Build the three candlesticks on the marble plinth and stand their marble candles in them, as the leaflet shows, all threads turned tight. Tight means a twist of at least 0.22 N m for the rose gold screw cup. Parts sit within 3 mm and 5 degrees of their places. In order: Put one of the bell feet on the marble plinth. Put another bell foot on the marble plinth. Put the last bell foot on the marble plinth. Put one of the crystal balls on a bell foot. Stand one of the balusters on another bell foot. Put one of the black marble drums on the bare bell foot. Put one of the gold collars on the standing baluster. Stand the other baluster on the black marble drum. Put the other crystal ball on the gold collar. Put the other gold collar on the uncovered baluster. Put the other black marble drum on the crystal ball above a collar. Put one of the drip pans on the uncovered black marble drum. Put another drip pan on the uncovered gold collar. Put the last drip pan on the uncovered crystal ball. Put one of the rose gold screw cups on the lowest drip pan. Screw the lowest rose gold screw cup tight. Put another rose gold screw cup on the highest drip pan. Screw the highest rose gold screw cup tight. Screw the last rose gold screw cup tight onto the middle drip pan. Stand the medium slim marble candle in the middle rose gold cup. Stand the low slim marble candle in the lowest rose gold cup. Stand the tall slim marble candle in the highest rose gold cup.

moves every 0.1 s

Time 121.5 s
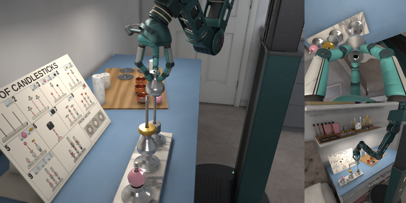C526 R502568429500600500589500545021t500482652i517510652m484509652e549552477

R500529500i485487491m515491492
R500530501i485487491m515491492
R500530501i485487491m515491492
R500530500i485487491m515491492
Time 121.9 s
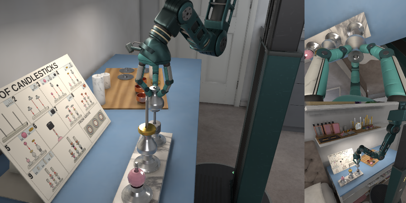C526 R502581429500600500589500545021t500482652i517510652m484509652e554554482

R500529500i485487491m515491492
R500524500i485487491m515491492
R500515500i485487491m515491492
R500506500i485487491m515491492
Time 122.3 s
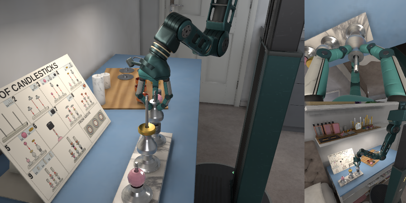C526 R502591429500600500589500545021t500483652i517510652m484509652e556556485

Ri485487491m515491492
Ri485487491m515491492
Ri485487491m515491492
Ri485487491
Rt500507497i492493496m508495497
Rt500499500i499500500m501500500
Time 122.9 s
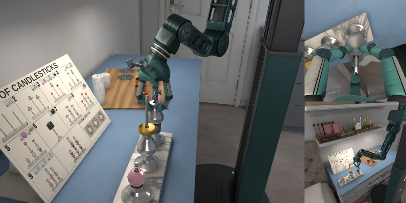C526 R502591429500600500589500545021t500482652i517510652m484509652e556556486

R500498500i501500500m499500500
Rt500499500i501501500m499501500
R500498500t500499499i501501499m498501499
Rt500498499i502501499m498501499
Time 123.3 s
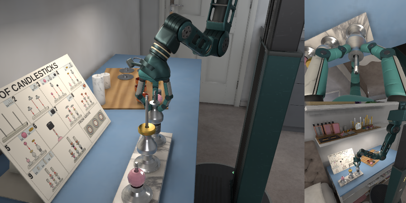C526 R502591429500600500589500545026t500480653i519511653m482511653e556556485

R501498500t500490499i507504499m492504499
Rt500489500i509505500m492505500
R500492500t500492500i506503500
R500479501
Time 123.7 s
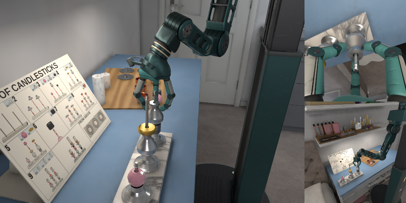C526 R502589429500600500589500545044t500470652i527515652m474515652e556555485

R500466501
R500457500
R500457506500503500500t500494500i505503500m495503500
R500465516501508500500
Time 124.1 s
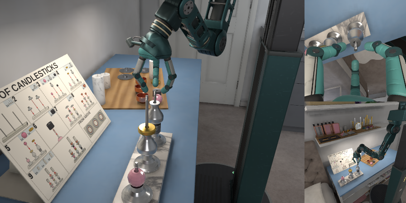C526 R502573430500600499590501543047t500469652i527516652m472516652e552553480

R501477527501513499500i504502500m496502500
R501486534500516499500
R501494538500518500500
R501500538501519500500
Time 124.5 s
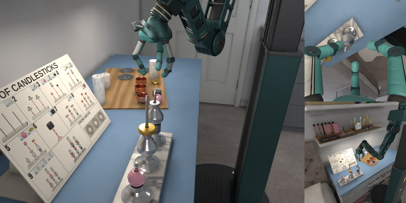C526 R502566443500600499597500523056t500464652i531518652m469518652e552554483

R502507537501518500500
R502512537501518500500
R502516537500518500500
R501520538500519500500
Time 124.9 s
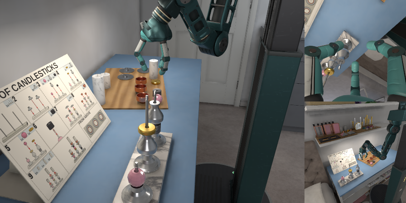C526 R503570459500600499600500496056t500464652i531518652m469518652e557557491

R501522538501519500500
R502523538501519500500
R502523536501518500500
R502524535500518500500
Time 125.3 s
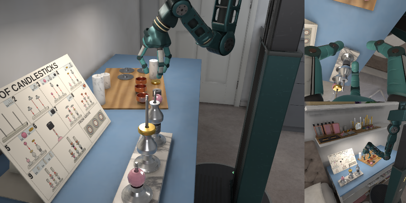C526 R504580475500600500595500469056t500464652i531518652m469518652e566558500

R502524534500518500500
R502524534501519500500
R502523532501519500500
R502522528500518500500
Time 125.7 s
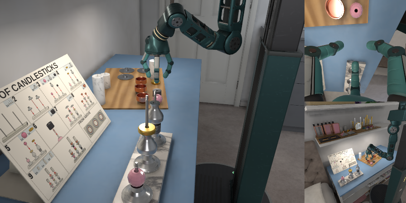C526 R504590489500600499583499444056t500464652i531518652m469518652e574558504

R502523527501517500500
R502524527501518500500
R502526526501518501500
R502528524500518501500
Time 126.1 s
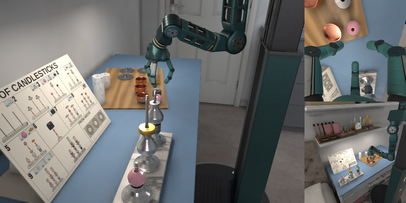C526 R505600500500600500566499425056t500464652i531518652m469518652e578558505

R501527520500515500500
R501525514501511500500
R500518507501506500500
R500509503
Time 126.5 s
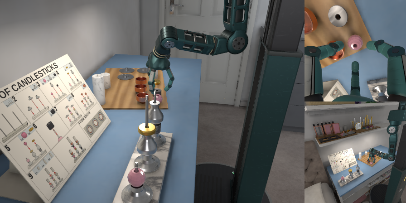C526 R506611506500600500552500415056t500464652i531518652m469518652e579558504

R500502500
hold
hold
R500505500
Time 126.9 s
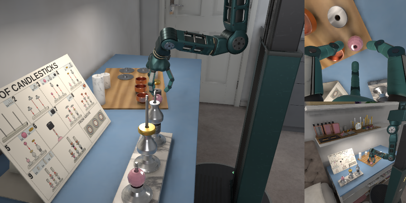C526 R506611506500600500552500415056t500464652i531518652m469518652e579558504

R500512500t500502500i499499500m501499500
R500522500i496498499m504498499
R500528500t500501500i498499500m502499500
R500523500t500506500i494497500m506497500
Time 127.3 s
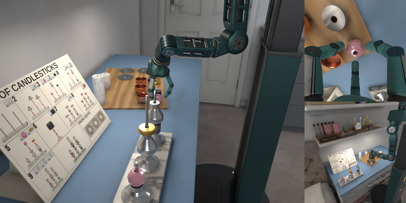C526 R506619506500600500552500415051t500465652i529517652m471517652e579558504

R500514500t500511501i492495501m508495501
Rt500503500i496498499m504497499
Rt500507497i490494496m510494496
Rt500510495i485491492m515491492
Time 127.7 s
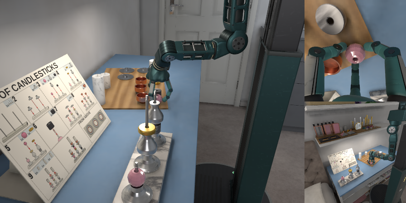C526 R506623506500600500552500415041t500471652i525514652m475514652e579558504

hold
R500498499i486492494m514492494
R500487497500498500500m513492495
R499474492500496500500
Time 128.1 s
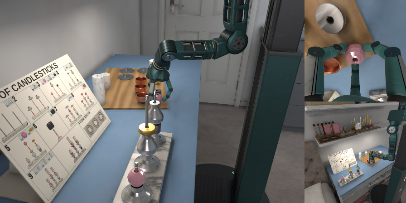C526 R506621506500600500553500415039t500472651i524514651m476514651e579558504

R496465482500492500500
R494461472500487500500
R492461465500484500500
R492463462500483500500
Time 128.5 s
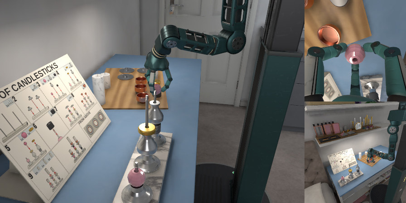C526 R504606495500600500566500425039t500472651i524514651m476514651e576558505

R493465460500483500500
R494467458499483500500
R494468457499483499500
R495469458499484499500
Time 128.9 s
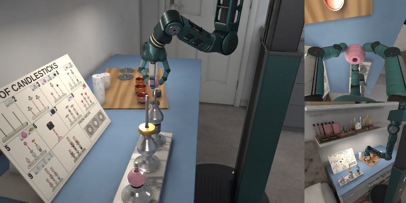C526 R501591478500600500583500444039t500472651i524514651m476514651e567558501

R495469458500485500500
R495468457500485500500
R495467456499485500500
R495467456499485499500
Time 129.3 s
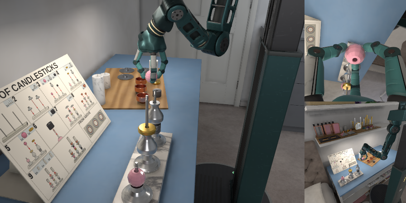C526 R499578460499600500593501464039t500472651i524514651m476514651e557556490

R495467457500485499500
R495467457500485500500
R496469457499485500500
R496471456499485500500m513491494
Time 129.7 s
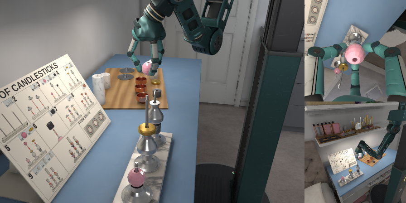C526 R497565441500600500599500485039t500472651i524514651m476514651e547551476

R497475454500485500500i487491495m513491494
R498479452500485500500i487491495m513491494
R499485450499484500500i487491494m513491494
R499490448499484500500i487491494m513491494
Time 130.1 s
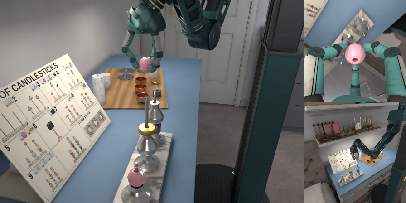C526 R496556421500600501600500507039t500472651i524514651m476514651e542543462

R501498448499485500500t500510496i487491494m513491494
R502505451499486500500i487491494m513491494
R501512465499490500500i488491494m513491494
R501515479499494500500i487491494m513491494
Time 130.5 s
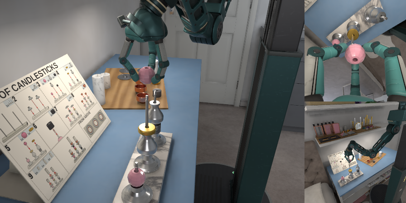C526 R496557402500600501596500527038t500472651i524514651m476514651e541537453

R500511492i487491494m513491494
Ri487491494m513491494
R500500501i488491494m513491494
Ri488491494m513491494
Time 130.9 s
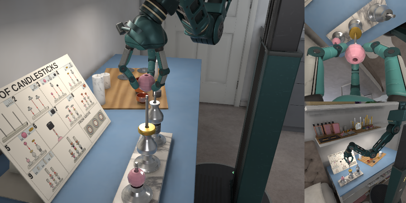C526 R497560399500600500596500529038t500472651i524514651m476514651e541537453

R500500500i488491494m512491494
R500502500i488490494m512491494
R500504501i488490494m512491494
R500506501i488490494m512491494
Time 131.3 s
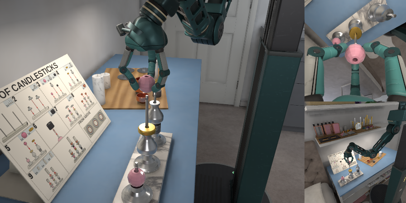C526 R497561399500600500596500529038t500472651i524514651m476514651e542537454

R500506501i488490494m512491494
R500505501i488490494m512491494
R500505500i488490494m512491494
R500506500i488490494m512491494
